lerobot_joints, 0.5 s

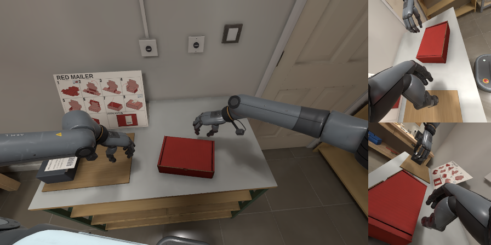R joints 66 45 -82 85 121 -36 -59, 572 -11 926, 1 18 -98, 6 98 18, 32, tips 17 23 123, 26 71 124, 6 72 124, -15 71 121. L joints 13 99 -47 135 68 -37 5, 393 300 944, -17 18 -97, -68 69 25, 39, tips 17 -19 124, 26 -74 125, 6 -75 125, -15 -74 121. Torso joints 764. Base. Head 9 50. Camera 127 11 1514, 64 10 -76, 15 -99 0
{"right_j1.pos": 66.4, "right_j2.pos": 45.0, "right_j3.pos": -81.5, "right_j4.pos": 84.7, "right_j5.pos": 121.4, "right_j6.pos": -36.0, "right_j7.pos": -59.0, "right_grip.pos": 34, "right_thumb_x.pos": 16.9, "right_thumb_y.pos": 22.6, "right_thumb_z.pos": 123.4, "right_index_x.pos": 25.7, "right_index_y.pos": 71.2, "right_index_z.pos": 124.3, "right_middle_x.pos": 5.6, "right_middle_y.pos": 71.7, "right_middle_z.pos": 124.4, "right_ring_x.pos": -14.7, "right_ring_y.pos": 70.7, "right_ring_z.pos": 120.9, "left_j1.pos": 12.9, "left_j2.pos": 98.9, "left_j3.pos": -46.7, "left_j4.pos": 134.8, "left_j5.pos": 68.5, "left_j6.pos": -36.9, "left_j7.pos": 5.3, "left_grip.pos": 40, "left_thumb_x.pos": 16.8, "left_thumb_y.pos": -19.4, "left_thumb_z.pos": 123.7, "left_index_x.pos": 26.0, "left_index_y.pos": -74.4, "left_index_z.pos": 124.5, "left_middle_x.pos": 5.6, "left_middle_y.pos": -74.5, "left_middle_z.pos": 124.6, "left_ring_x.pos": -15.0, "left_ring_y.pos": -74.5, "left_ring_z.pos": 121.1, "t1.pos": 763.9, "forward.pos": 0.0, "left.pos": 0.0, "turn_left.pos": 0.0, "pan.pos": 8.5, "tilt.pos": 49.9}

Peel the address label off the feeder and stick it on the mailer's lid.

{"right_j1.pos": 71.3, "right_j2.pos": 49.2, "right_j3.pos": -89.3, "right_j4.pos": 92.9, "right_j5.pos": 117.2, "right_j6.pos": -33.9, "right_j7.pos": -52.8, "right_grip.pos": 19, "right_thumb_x.pos": 16.9, "right_thumb_y.pos": 27.8, "right_thumb_z.pos": 123.4, "right_index_x.pos": 25.5, "right_index_y.pos": 65.3, "right_index_z.pos": 124.3, "right_middle_x.pos": 5.6, "right_middle_y.pos": 64.2, "right_middle_z.pos": 124.4, "right_ring_x.pos": -14.4, "right_ring_y.pos": 63.5, "right_ring_z.pos": 120.9, "left_j1.pos": 18.6, "left_j2.pos": 99.2, "left_j3.pos": -47.5, "left_j4.pos": 124.2, "left_j5.pos": 85.3, "left_j6.pos": -53.0, "left_j7.pos": -27.4, "left_grip.pos": 34, "left_thumb_x.pos": 16.9, "left_thumb_y.pos": -23.1, "left_thumb_z.pos": 123.3, "left_index_x.pos": 25.9, "left_index_y.pos": -71.0, "left_index_z.pos": 124.5, "left_middle_x.pos": 5.6, "left_middle_y.pos": -70.4, "left_middle_z.pos": 124.5, "left_ring_x.pos": -15.0, "left_ring_y.pos": -71.0, "left_ring_z.pos": 121.1, "t1.pos": 764.1, "forward.pos": -0.1, "left.pos": 0.0, "turn_left.pos": 0.0, "pan.pos": 8.4, "tilt.pos": 49.9}
